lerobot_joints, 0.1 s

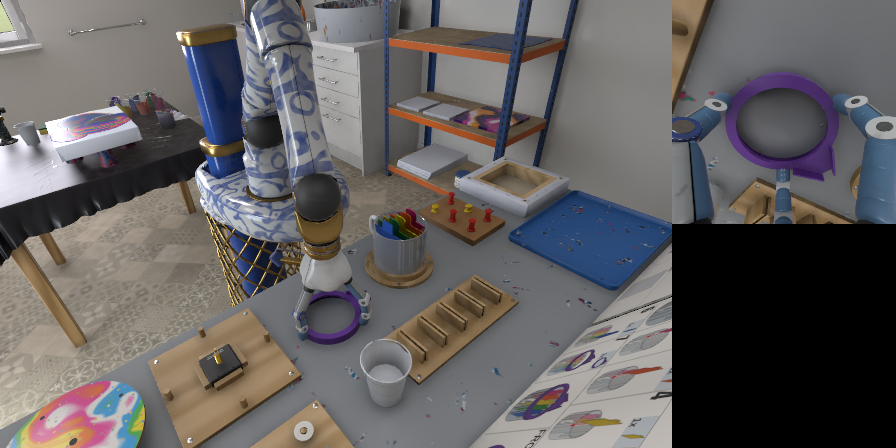R joints 14 32 -7 114 6 35 -119, 456 -141 19, 0 0 -100, -7 100 0, 112, tips 0 -67 148, 55 30 147, -55 30 147. Torso joints 508. Camera 887 -426 570, -66 49 -56, 63 77 -7
{"j1.pos": 14.1, "j2.pos": 31.6, "j3.pos": -6.5, "j4.pos": 114.1, "j5.pos": 5.7, "j6.pos": 34.6, "j7.pos": -118.5, "grip.pos": 79, "thumb_x.pos": 0.0, "thumb_y.pos": -66.8, "thumb_z.pos": 148.1, "index_x.pos": 54.9, "index_y.pos": 30.2, "index_z.pos": 146.7, "middle_x.pos": -54.8, "middle_y.pos": 30.3, "middle_z.pos": 146.8, "t1.pos": 507.8}

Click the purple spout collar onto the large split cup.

{"j1.pos": 13.3, "j2.pos": 28.0, "j3.pos": -7.1, "j4.pos": 113.8, "j5.pos": 5.1, "j6.pos": 38.5, "j7.pos": -116.8, "grip.pos": 68, "thumb_x.pos": 0.0, "thumb_y.pos": -36.2, "thumb_z.pos": 148.0, "index_x.pos": 13.0, "index_y.pos": 7.7, "index_z.pos": 139.6, "middle_x.pos": -13.1, "middle_y.pos": 8.1, "middle_z.pos": 139.8, "t1.pos": 508.0}
